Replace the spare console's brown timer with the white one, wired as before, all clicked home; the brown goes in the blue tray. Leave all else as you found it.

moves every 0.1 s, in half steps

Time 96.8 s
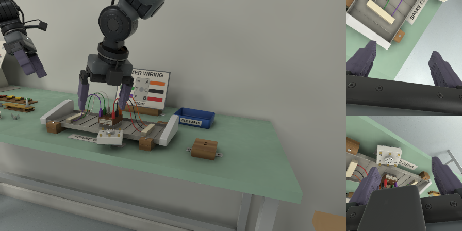C517 R457543398475594523417492445094e499450318 L389534447547587487516476404094e286469435

hold
B499497501
B498488505
B496477510
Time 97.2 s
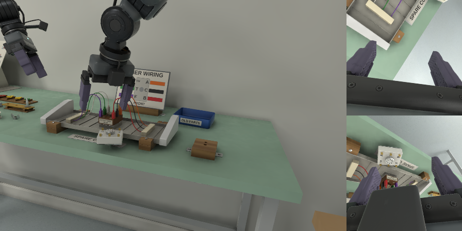C517 R459544398475594522418491444094e501450317 L391534446547587487517477404094e287469434

B493466515
B491456518
B490448522
B490443524
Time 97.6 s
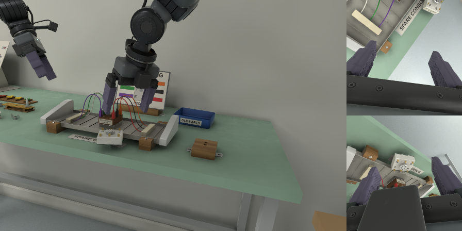C517 R472543395474594521421492440094e520450317 L402534440548587489522476405094e300469421

B490439526
B489437527
B489438527
B489441525
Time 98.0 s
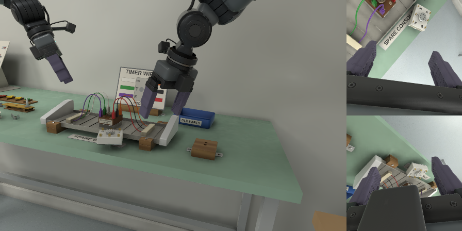C517 R497543392472594519427492433094e548450319 L423534430549587494531476408094e320469404

B490446523
B491453520
B493462516
B495472512
